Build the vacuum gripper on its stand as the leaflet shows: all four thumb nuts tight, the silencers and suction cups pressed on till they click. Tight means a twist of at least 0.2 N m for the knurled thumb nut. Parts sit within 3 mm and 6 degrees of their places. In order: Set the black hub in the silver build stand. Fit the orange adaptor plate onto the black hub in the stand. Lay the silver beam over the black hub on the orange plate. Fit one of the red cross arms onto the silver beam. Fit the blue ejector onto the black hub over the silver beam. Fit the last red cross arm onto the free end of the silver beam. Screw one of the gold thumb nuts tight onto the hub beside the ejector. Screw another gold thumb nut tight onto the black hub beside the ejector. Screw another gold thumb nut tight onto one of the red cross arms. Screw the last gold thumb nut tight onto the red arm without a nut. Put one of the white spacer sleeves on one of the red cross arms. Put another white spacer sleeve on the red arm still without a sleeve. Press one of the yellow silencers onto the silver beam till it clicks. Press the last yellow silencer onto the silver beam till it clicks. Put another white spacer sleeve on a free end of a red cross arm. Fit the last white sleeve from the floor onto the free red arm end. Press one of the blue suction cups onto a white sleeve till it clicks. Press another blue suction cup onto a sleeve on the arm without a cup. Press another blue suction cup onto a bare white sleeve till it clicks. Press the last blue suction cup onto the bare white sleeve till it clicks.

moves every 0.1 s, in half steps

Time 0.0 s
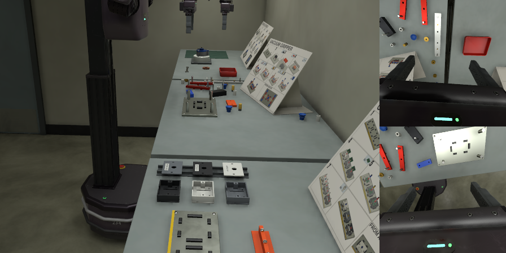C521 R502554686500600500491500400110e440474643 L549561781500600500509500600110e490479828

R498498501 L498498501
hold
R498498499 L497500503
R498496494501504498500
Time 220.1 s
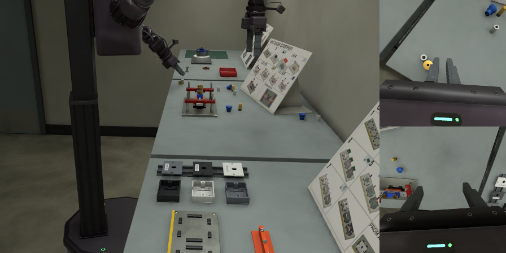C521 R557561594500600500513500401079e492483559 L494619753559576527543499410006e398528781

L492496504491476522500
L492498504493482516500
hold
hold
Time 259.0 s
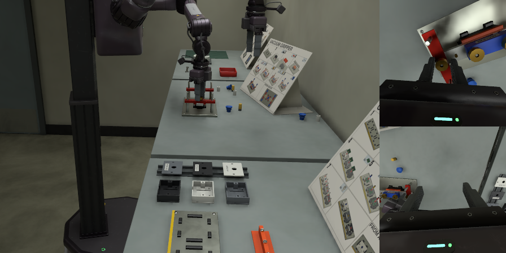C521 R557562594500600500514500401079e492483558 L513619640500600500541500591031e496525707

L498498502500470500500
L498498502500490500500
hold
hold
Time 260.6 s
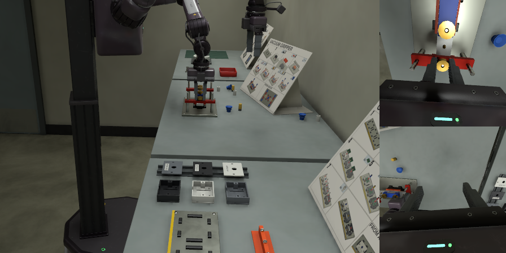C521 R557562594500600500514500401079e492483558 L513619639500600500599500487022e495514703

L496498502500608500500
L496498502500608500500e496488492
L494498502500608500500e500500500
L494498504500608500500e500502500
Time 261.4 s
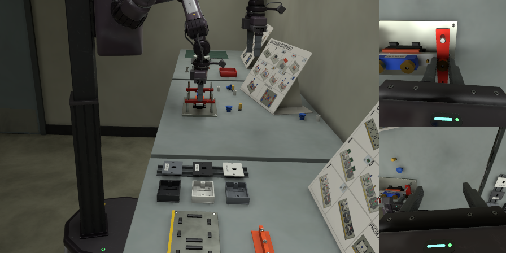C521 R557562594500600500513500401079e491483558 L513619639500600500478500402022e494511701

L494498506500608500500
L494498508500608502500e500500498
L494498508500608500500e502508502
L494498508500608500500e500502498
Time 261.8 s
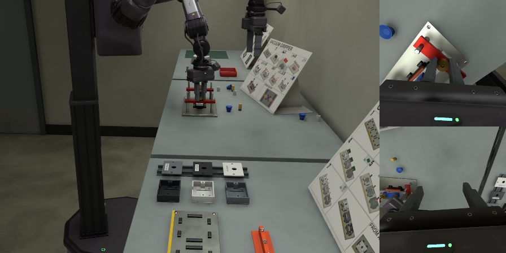C521 R557562594500600500513500401079e492483558 L513619638500600499414500449022e494511701

L493498510502608500500e500502496
L495498510502610500500e500504496
L498498506502612500500e498498492
L498498502500612500500e498498492
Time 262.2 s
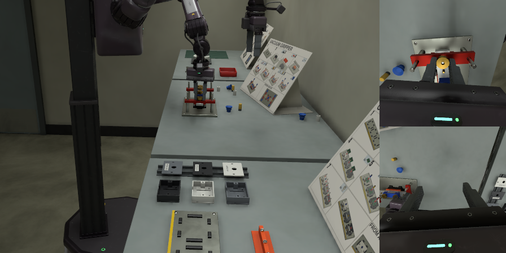C521 R557561595500600500514500401079e492483559 L513619640500600500404500529023e494510701

L496498500500602500500e500504494
L494498498500564500500e502510498
L492498500
L492498502500506500500
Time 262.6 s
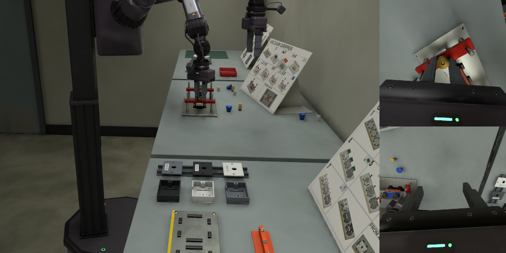C521 R558562594500600500513500401079e492483558 L514619640500600500422500562024e494511702

hold
L492498502500502500510
L492498502500502500507
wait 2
L496498500
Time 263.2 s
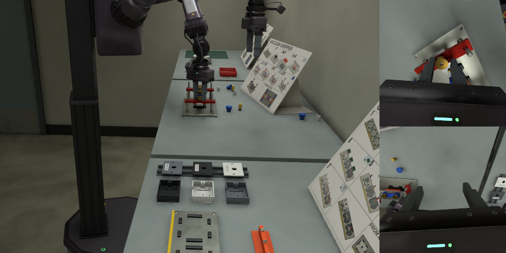C521 R557561594500600500514500401079e491483558 L513619640500600500422500563031e494511701

hold
L500498500
L498484502
L498468504
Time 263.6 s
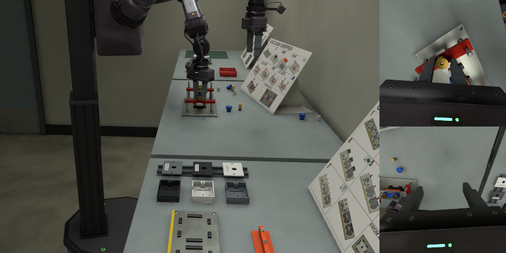C521 R558562594500600500514500401079e492483559 L513617639500600500422500563031e494510701

L501466514500492500500
L504472528500484500500
L511472553500478500500
L520470573500474500500
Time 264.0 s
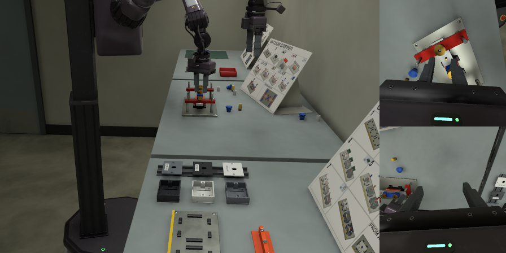C521 R557561594500600500514500401079e492483558 L515611646500600500416500554031e493506709

L525470590500472500500
L526472600500470500500
L528476602500468500500
L530486602500468500500
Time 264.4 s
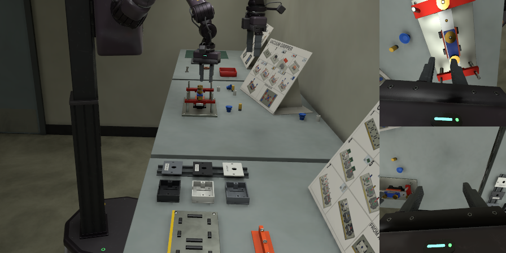C521 R557561594500600500514500401079e492483558 L521605667500600500406500534031e490502727

L530502602500468500500
L530516602500468500503
L528522602500474500500
L528524604500480500500
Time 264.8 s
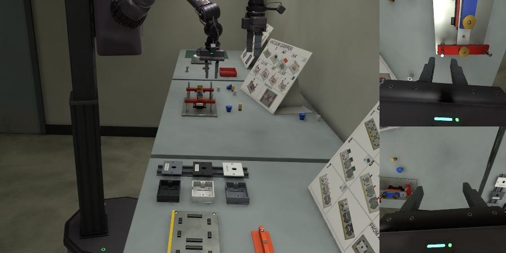C521 R557562594500600500514500401079e492483558 L528607689500600500401500511031e486505741

L528522604500486500500
L528518602500488500500
L526518602502488500500
L524520602502488498500
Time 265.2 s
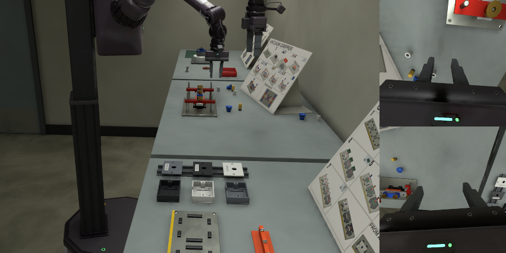C521 R557561594500600500514500401079e491483558 L535612712499600500400499501034e481507750

L523522593500490498500e488528527
L521522583500490500500e493534522
L515522559500490500500
L506520536500492500500
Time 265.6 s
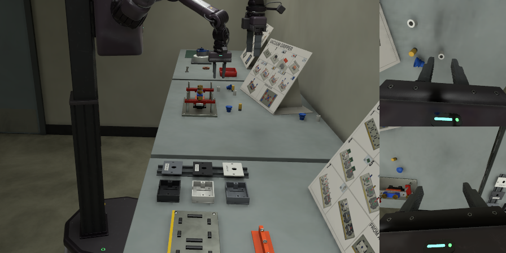C521 R557561594500600500514500401079e491483558 L540618729500600500400500493034e479513756

L501512516
hold
hold
hold
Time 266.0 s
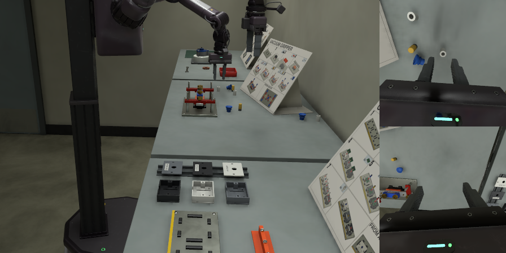C521 R557561594500600500514500401079e491483558 L540619731499600500400499491034e479514756

hold
L498500502
hold
L496500500
hold
L498500500
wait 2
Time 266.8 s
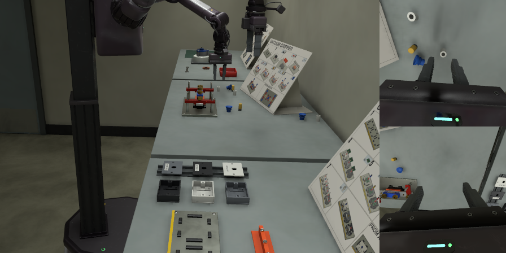C521 R557561594500600500514500401079e491483558 L541620731500600500400500491034e479514756

L496518500
L496538498
L496544500
L498542500500500498500
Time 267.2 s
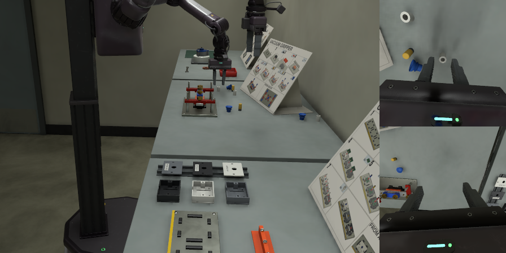C521 R557562594500600500514500401079e491483558 L540628731500600500400500491034e480518755

L498538500e508532494
L496532500e506534496
L496518502e502526500
hold
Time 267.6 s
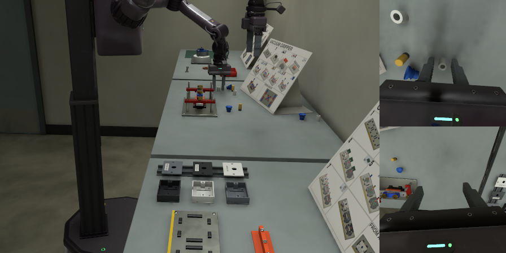C521 R557562594500600500514500401079e491483558 L540634731500600500400500491034e481524755

hold
L498496500500500500495
hold
hold
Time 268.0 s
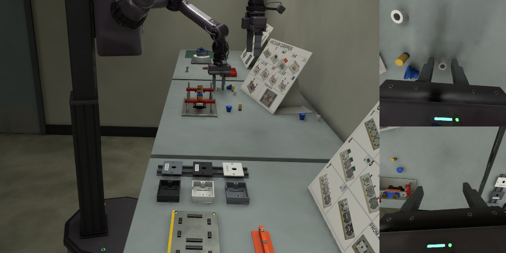C521 R557561594500600500514500401079e491483558 L540633731500600500400500491034e481524755

hold
L498498500500500500495
L498498500500500500495
L498498502500500500495
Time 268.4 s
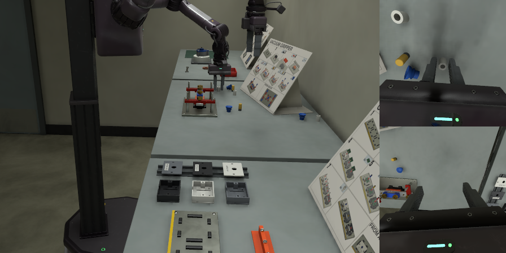C521 R557561594500600500514500401079e491483558 L540633731500600500400500491021e481524755

L498498502500500500495
L498500500500500500495
L498500500500500498495
L496498502500500498495
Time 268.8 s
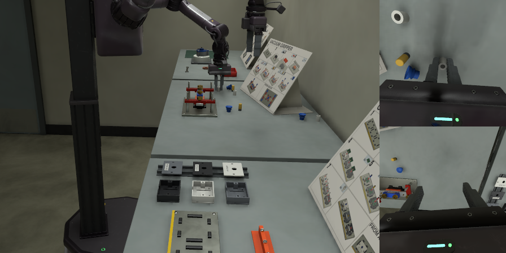C521 R557561594500600500514500401079e491483558 L540633731500600500400500491015e481524755

L496498502500500500500
L498498500500500500495
L498500500
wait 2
L498476500
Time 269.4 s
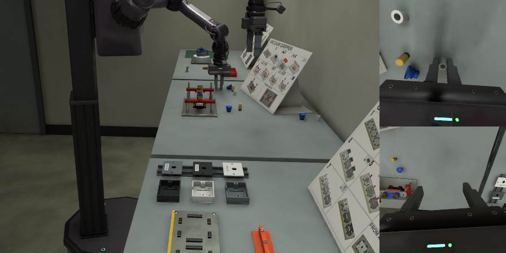C521 R557561594500600500514500401079e491483558 L540633731500600500400500491015e481524755

L498454500
L498442502
L494444500
L488456491
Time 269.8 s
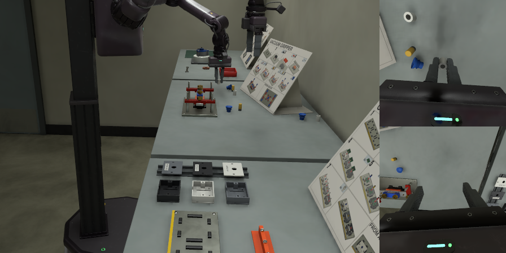C521 R557561594500600500514500401079e491483558 L540622731501600500400501491015e478518757

L481470483
L466474464500498502500
L449472447500496502500
L440470432500496500500
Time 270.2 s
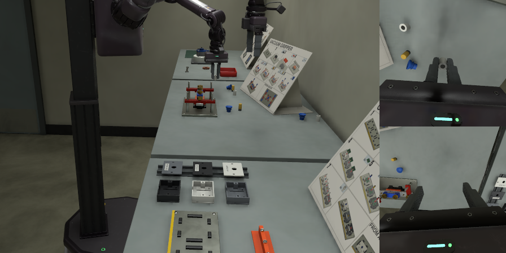C521 R557562594500600500514500401079e491483558 L533616723500600500401500490015e476514759

L432470424
L430470420500498500500
L432470420
L430472420500498502500e515488481
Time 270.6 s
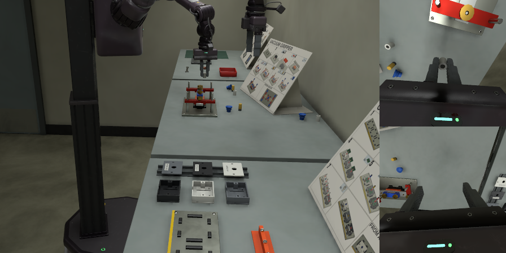C521 R557561594500600500513500401079e491483558 L519609706501600501401501488015e476512759

L430476422e517486477
L436482426498498500500e520480467
L443488437e520476461
L457498453e518486469
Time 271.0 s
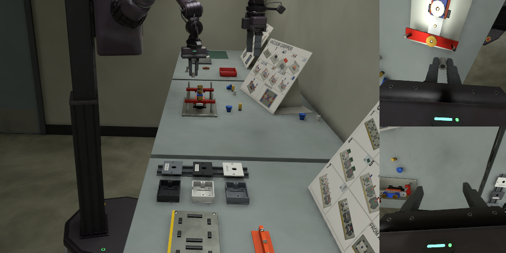C521 R557561594500600500514500401079e492483558 L505605689500600500401501486015e480507752

L474508472500498500500
L487508487
hold
hold
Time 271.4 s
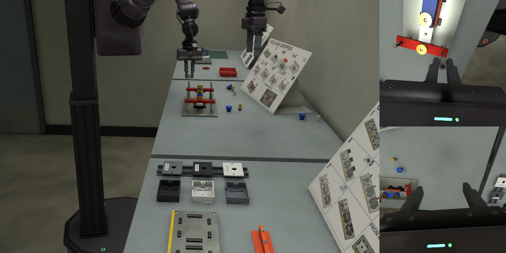C521 R557562594500600500514500401079e492483558 L502607685500600501401500486015e482507749

hold
L496504502498500500490
L496510502
L496512502
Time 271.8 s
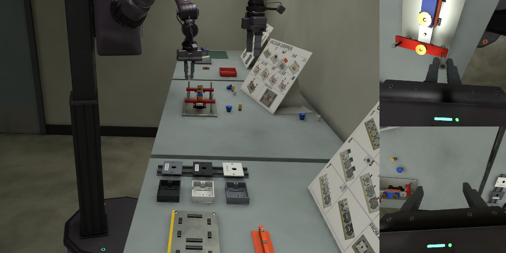C521 R557562594500600500514500401079e492483558 L502608685500600500401500486015e482508750

L498510500
L498510500
L498508502
hold
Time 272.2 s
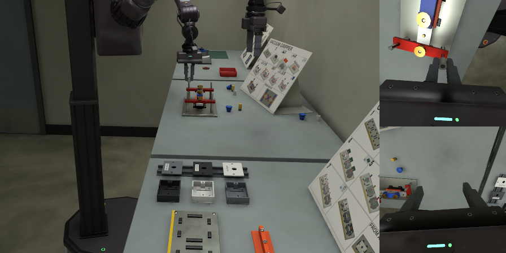C521 R557562594500600500514500401079e492483558 L502610685500600500401500486015e482509750

L496500502
hold
hold
L498512502
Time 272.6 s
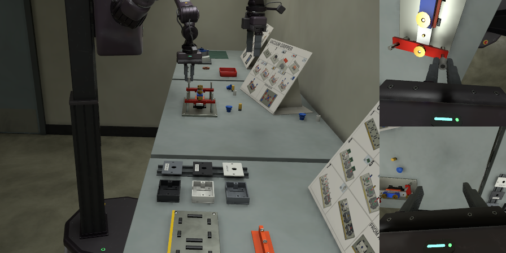C521 R557562594500600500514500401079e492483558 L502610685500600500401500486015e482510750

L498526502
L498526502
L498520502
L498516502
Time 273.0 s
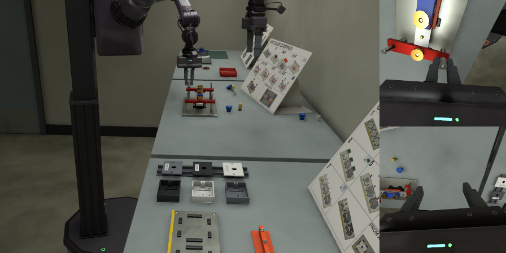C521 R557562594500600500513500401079e492483558 L502616685500600500401500486015e483513749

L498512502500500500511
L498506502
hold
hold
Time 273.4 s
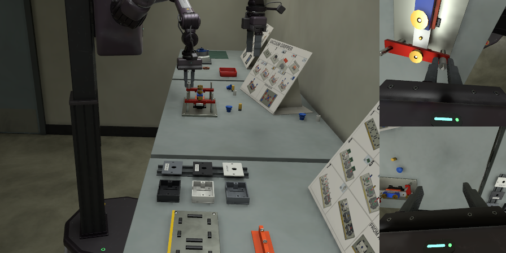C521 R557561594500600500514500401079e492483558 L502617685500600500401500486025e484514749

hold
hold
L496498500
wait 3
L498478502
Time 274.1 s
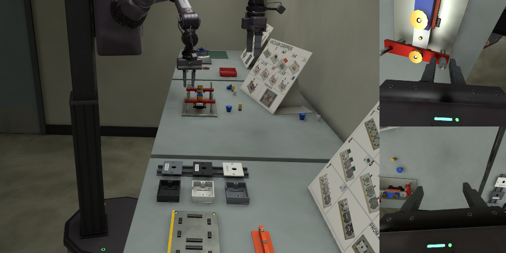C521 R557562594500600500514500401079e492483558 L502617685500600500401500486026e484514749

L498460502
L500460504
L505468510502502500500
L520476529506502500500
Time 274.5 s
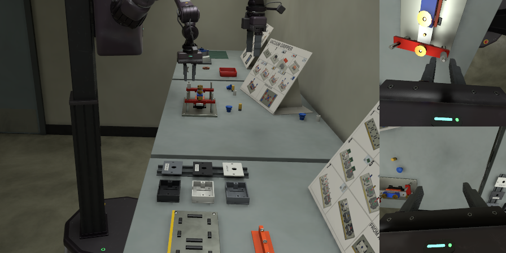C521 R557561594500600500514500401079e492483558 L502609686500600500401500486026e482509750

L539482548510504501503
L554486567514506503500
L566492578516506503504e501480490
L566500576516508501500
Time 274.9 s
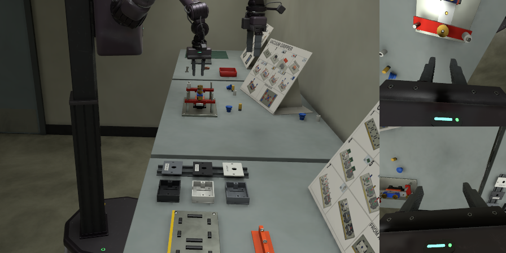C521 R557561594500600500514500401079e492483558 L514607700499599510401500490030e481505750

L560508566516508501500
L545510549512506501500
L530510532508506498500
L515506517
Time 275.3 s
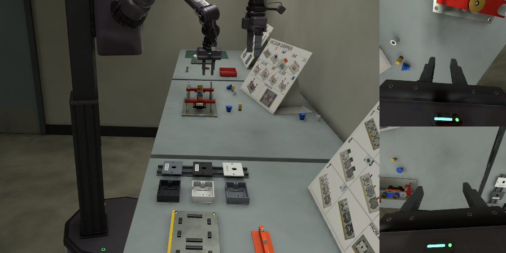C521 R558562594500600500514500401079e491483558 L525609711499598519400499495030e483505747

hold
hold
hold
hold
hold
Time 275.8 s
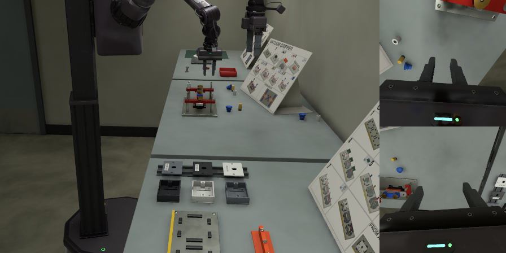C521 R557561594500600500514500401079e491483558 L526609711499598519400500496030e483505746

B501500497
B504501490
B509502479
B513504467
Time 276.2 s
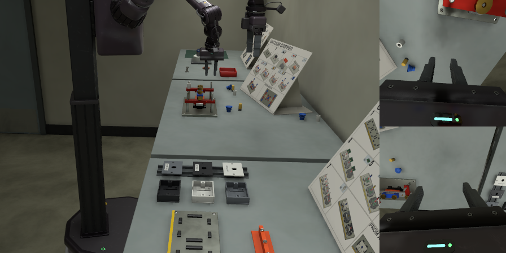C521 R557561590500600500510500401079e490483557 L529609709500598519400500499030e488505745

B517505457
B521505448
B524505440
B526506434
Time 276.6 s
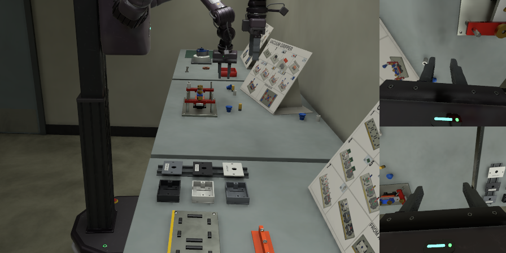C521 R554562574500600500495500400079e483483551 L545609695503598519401500514030e510505737

B529506429
B530506426
L499498502 B530507424
B530507424
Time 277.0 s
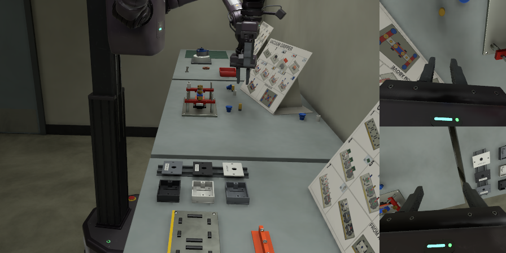C521 R546562549500600500472500404079e471483543 L564609669507598518407500536030e539505719

B530506425
L496498502 B528506429
B526506434
B524505441
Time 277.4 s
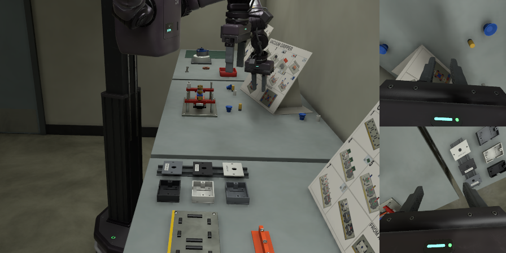C521 R532562529500600500452500412079e457483539 L577609641511598516417500556030e563505695

B521505449
B516504458
B512503468
B508502479
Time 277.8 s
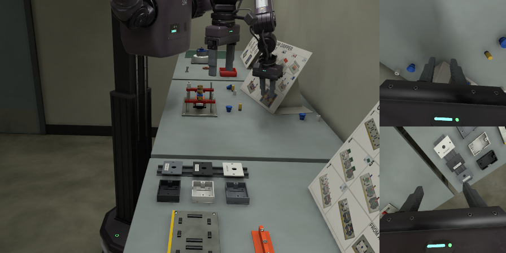C521 R522562518500600500440500420079e449483538 L581609623513598515425500567030e575505679

B504501490
hold
hold
hold
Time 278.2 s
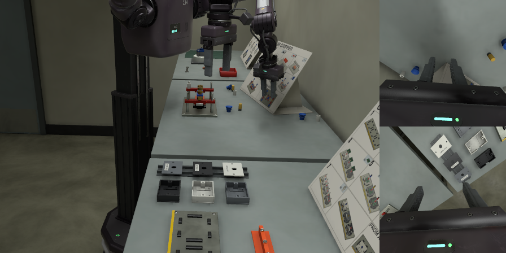C521 R520561516500600500439500421079e448483538 L581609621513598514427500568030e576505676

hold
hold
hold
hold
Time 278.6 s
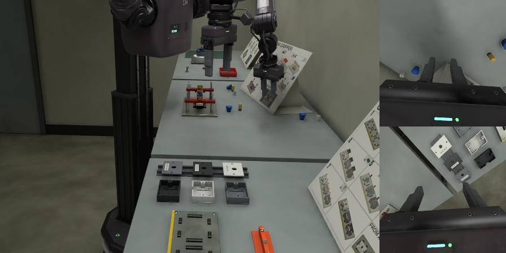C521 R520562516500600500439500421079e448483538 L581609621513598514427500568030e576505676

hold
L522502507503502497500
L549508510507502493503
L575512511509502492500
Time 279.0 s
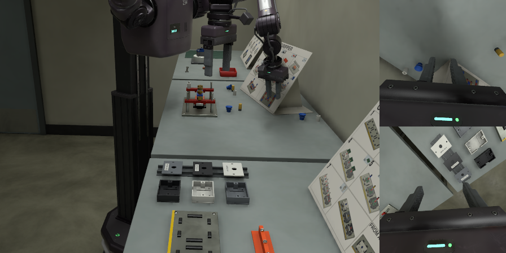C521 R520561516500600500439500421079e448483538 L589610622516597518427500569030e576506675

L593512510508504490500
L603510509508504490500
L607510508508502490500
L609512507506502492500
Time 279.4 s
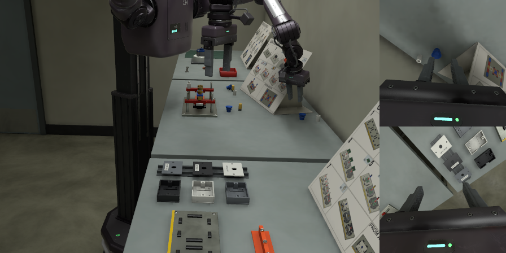C521 R520562516500600500439500421079e448483538 L612613623523595523429500570033e575509669

L607514505505502493500
L600514506505500493500
L589516503505500493500
L564516502
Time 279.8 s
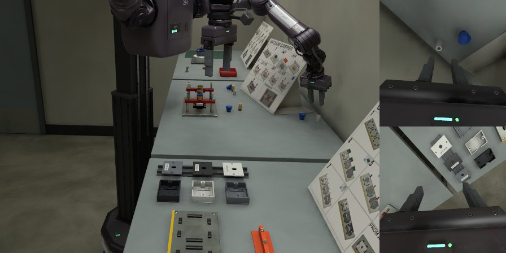C521 R520562516500600500439500421079e448483538 L633617624526593527429500570033e572519659

L538516503e485556468
Re511500501 L517510504500502497500e490542480
hold
L496500504500500500500
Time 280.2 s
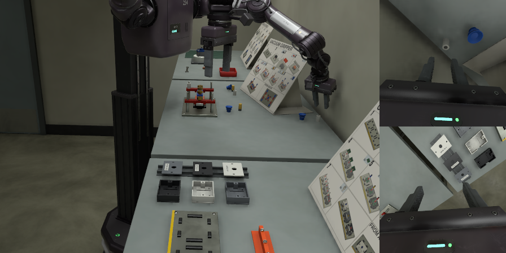C521 R520562516500600500439500421079e448483538 L637619624527592527429500571033e571526656

hold
L497500506
L497502506499500501500
L493520507493502507500
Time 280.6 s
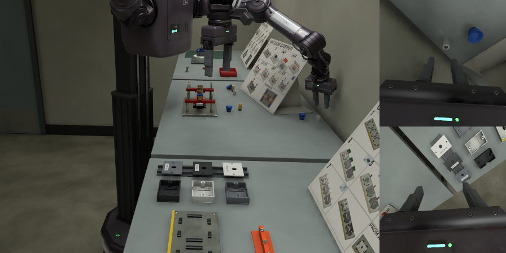C521 R520562516500600500439500421079e448483538 L637620624526593526429500571033e571526656

L488538508487502512500
L488544508488502511500
L493542507493502507500
L494538505
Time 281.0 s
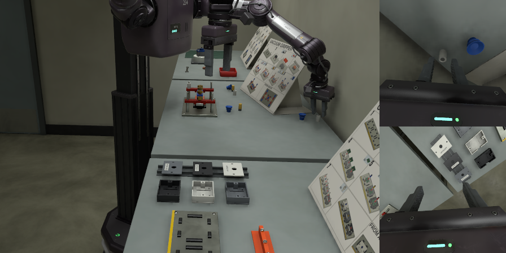C521 R520561517500600500439500421079e448483538 L636629624520596519430500572033e573530660

L494532503499500501500
L497518503
hold
hold
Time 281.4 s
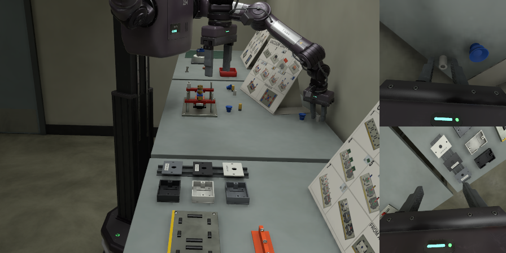C521 R520562516500600500439500421079e448483538 L636633624520596519430500572033e572534658

L494498505500500500495
hold
hold
hold
